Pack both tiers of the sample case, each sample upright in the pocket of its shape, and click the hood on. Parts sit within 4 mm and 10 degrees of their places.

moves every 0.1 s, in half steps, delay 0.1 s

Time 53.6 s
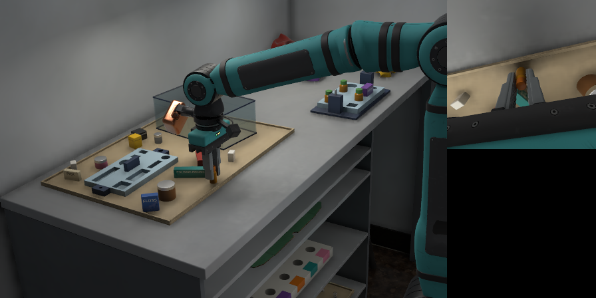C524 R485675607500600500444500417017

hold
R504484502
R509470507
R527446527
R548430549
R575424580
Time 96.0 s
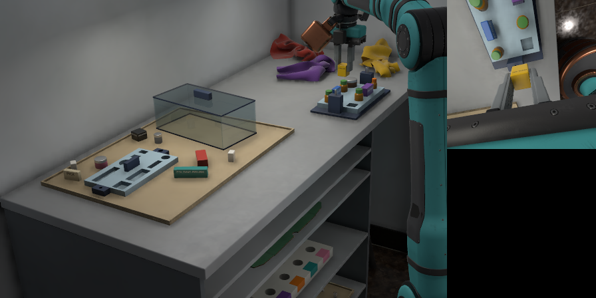C524 R586648711499600500582501443026

R529540505
hold
hold
hold
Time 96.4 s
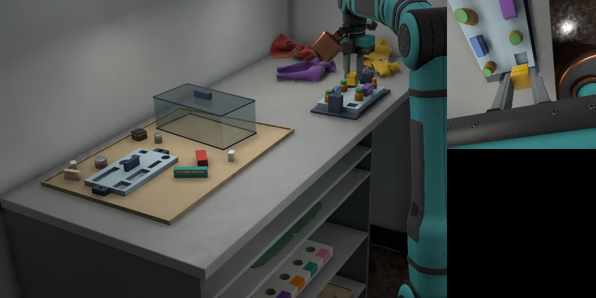C524 R589653712500600500583500444026

hold
R502498498
R502500498
R502512498
R500526498
R500542498
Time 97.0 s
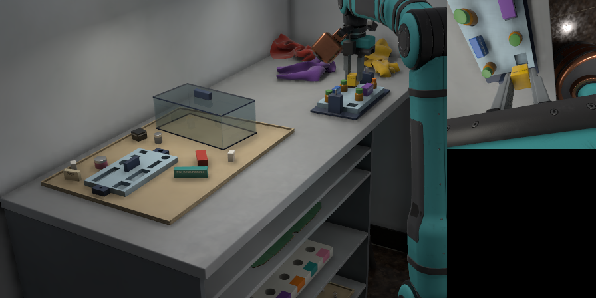C524 R589654712500600500583500444026

R500554498
R502562498
R502566498
R502560498
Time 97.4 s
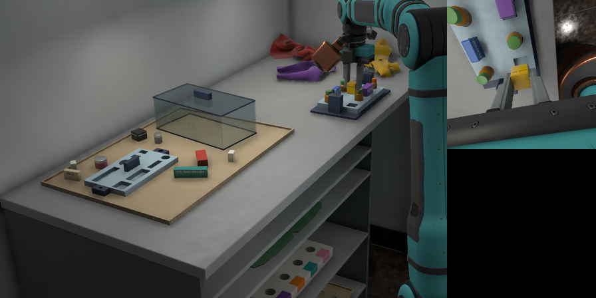C524 R589661712500600500583500444026

R500550498
R500538498
R500528498
hold
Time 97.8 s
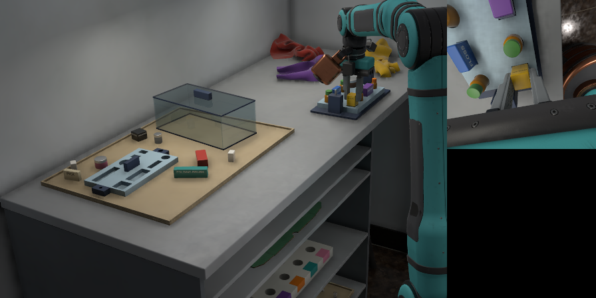C524 R589671712500600500583500444026

R502508498
hold
hold
R500498498500500500510
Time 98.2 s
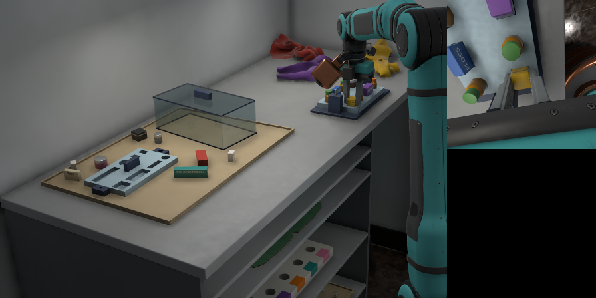C524 R589673712500600500583500444026

R500498498500500500506
hold
hold
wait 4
R502498496
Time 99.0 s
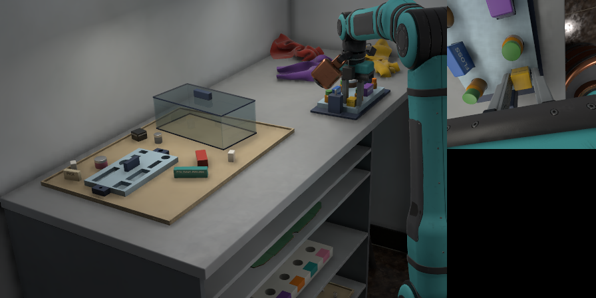C524 R589673712500600500583500444032

hold
hold
R500496496
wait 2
R500484498
R502468498
R502438498
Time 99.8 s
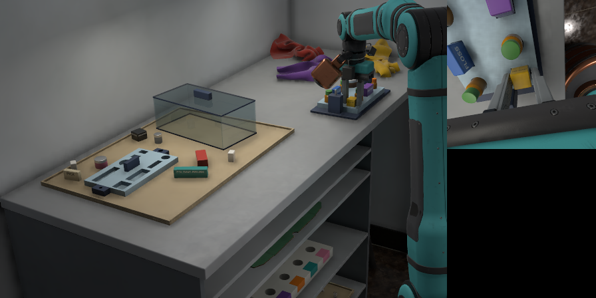C524 R589671712500600500583500444032

R498414496502500500503
R483404488
R461408476
R427420456500500500500
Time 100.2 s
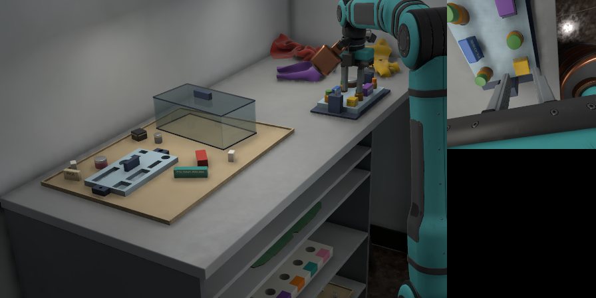C524 R587659711500600500583500444035

R393430437
R367442422
R352454414
R345464408
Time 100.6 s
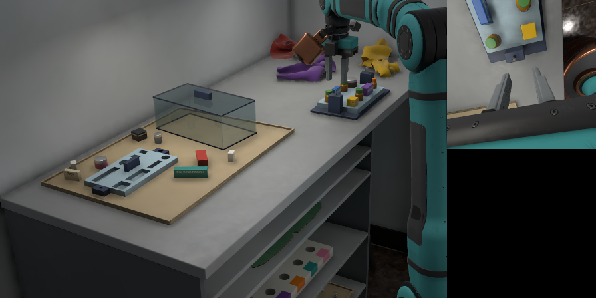C524 R570650701500600500583500444035

R341472407
R339478407
R337482405500498502500
R339486405
